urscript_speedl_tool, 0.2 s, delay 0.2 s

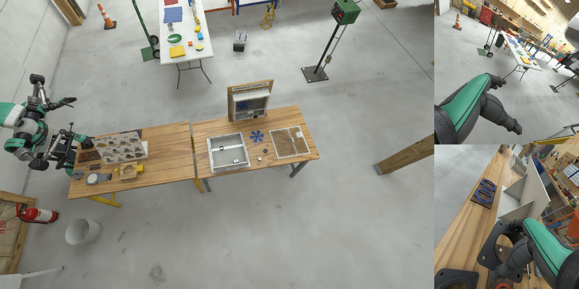R -1359 1603 879, 0 100 1, 99 0 -12, 96, tips 15 -16 122, 21 110 122, 4 109 124, -13 109 120, -28 102 103. L -1506 1438 1226, 89 45 10, 17 -10 -98, 96, tips 15 12 123, 21 -106 124, 4 -106 125, -13 -107 122, -28 -104 102. Base. Camera 1757, -6 89 45, 100 7 0

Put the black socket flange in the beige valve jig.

speedl(in_tool([-0.276, 0.077, -0.045, 0.00, 0.00, 0.78]), a=5) # right
rq_move(2) # right
set_thumb([0.000, 0.000, 0.000]) # right
set_index([0.000, 0.000, 0.000]) # right
set_middle([0.000, 0.000, 0.000]) # right
set_ring([0.000, 0.000, 0.000]) # right
set_little([0.000, 0.000, 0.000]) # right
speedl(in_tool([0.000, 0.000, 0.000, 0.00, 0.00, 0.00]), a=5) # left
rq_move(0) # left
set_thumb([0.000, 0.000, 0.000]) # left
set_index([0.000, 0.000, 0.000]) # left
set_middle([0.000, 0.000, 0.000]) # left
set_ring([0.000, 0.000, 0.000]) # left
set_little([0.000, 0.000, 0.000]) # left
set_base([0.000, 0.000, 0.00])
